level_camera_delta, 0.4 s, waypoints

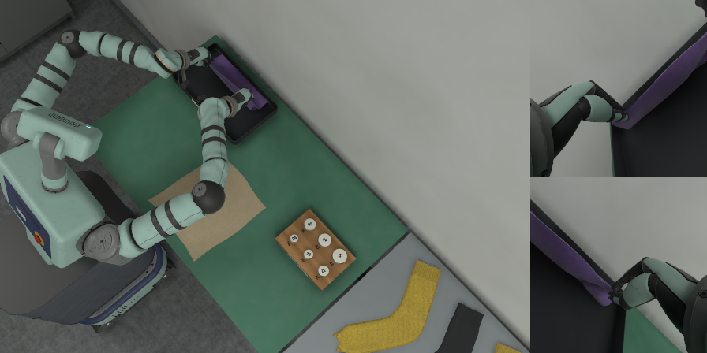R -45 1482 758, 22 96 19, 72 -29 63, 0, tips 13 32 103, 14 44 104, 5 38 52. L -180 1478 900, 22 96 19, -72 30 -63, 0, tips 13 -37 105, 13 -47 106, 5 -38 53. Base. Camera 1555, 1 95 32, 100 -1 0

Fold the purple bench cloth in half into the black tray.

R468537471498500503500t501510496i501492496m500500500 L466540471496500505500t502482493i504521492m500500500
